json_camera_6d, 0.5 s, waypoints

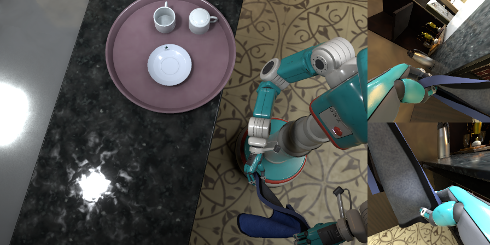R 231 178 1000, 49 83 24, -81 54 -21, 2, tips 10 27 81, 14 39 83, 2 39 83, -8 34 80, -18 35 72. L 250 243 724, -30 37 88, 88 -24 41, 2, tips 9 -28 81, 13 -39 83, 2 -39 83, -8 -33 80, -19 -35 72. Camera 1995, 0 -21 -98
{"right": {"position": [0.231, 0.178, 1.000], "rotation": [0.304, 0.098, -0.948, -0.815, 0.542, -0.205], "gripper": 0.002, "thumb": [0.010, 0.027, 0.081], "index": [0.014, 0.039, 0.083], "middle": [0.002, 0.039, 0.083], "ring": [-0.008, 0.034, 0.080], "little": [-0.018, 0.035, 0.072]}, "left": {"position": [0.250, 0.243, 0.724], "rotation": [-0.363, -0.896, 0.256, 0.881, -0.240, 0.408], "gripper": 0.002, "thumb": [0.009, -0.028, 0.081], "index": [0.013, -0.039, 0.083], "middle": [0.002, -0.039, 0.083], "ring": [-0.008, -0.033, 0.080], "little": [-0.019, -0.035, 0.072]}}

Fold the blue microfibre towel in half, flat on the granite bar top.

{"right": {"position": [0.167, 0.101, 0.930], "rotation": [0.428, 0.239, -0.872, -0.862, 0.398, -0.314], "gripper": 0.000, "thumb": [0.011, 0.037, 0.077], "index": [0.013, 0.031, 0.080], "middle": [0.003, 0.037, 0.082], "ring": [-0.008, 0.033, 0.080], "little": [-0.018, 0.035, 0.072]}, "left": {"position": [0.232, 0.232, 0.695], "rotation": [-0.338, -0.912, 0.234, 0.841, -0.181, 0.509], "gripper": 0.000, "thumb": [0.011, -0.038, 0.077], "index": [0.014, -0.032, 0.081], "middle": [0.003, -0.034, 0.081], "ring": [-0.008, -0.033, 0.080], "little": [-0.018, -0.037, 0.072]}}
